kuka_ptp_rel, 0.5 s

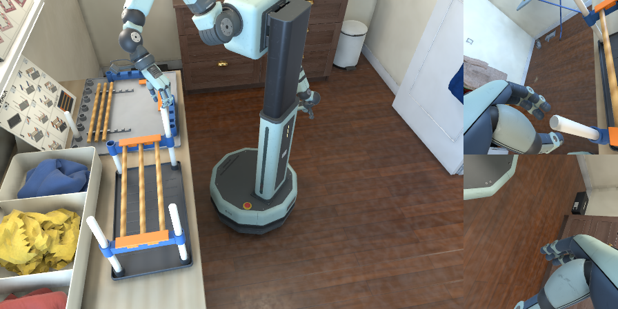R joints -10 3 3 29 36 63 6, -97 -347 557, -15 -52 -84, 96 12 -25, 81, tips 13 -10 103, 18 89 104, 3 90 105, -11 90 102. L joints 155 11 -75 124 21 -45 88, 58 535 1149, 0 0 -100, 100 -2 0, 29, tips 12 -18 105, 20 -60 105, 5 -60 105, -9 -35 49. Torso joints 824. Base. Camera -639 1114 1854, 39 -55 -74, -82 -58 0

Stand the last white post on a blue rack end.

R: PTP_REL {A1 -0.04, A2 0.00, A3 0.01, A4 -0.07, A5 -0.03, A6 0.00, A7 -0.04}
L: PTP_REL {A1 -5.25, A2 -1.68, A3 11.09, A4 -4.76, A5 -2.75, A6 3.07, A7 -2.52}
L: GRIP(37.6)
L: SET_index({index_x 0.0, index_y -1.0, index_z 0.0})
L: SET_middle({middle_x 0.0, middle_y -1.3, middle_z 0.1})
L: SET_ring({ring_x 1.0, ring_y 1.1, ring_z 3.5})
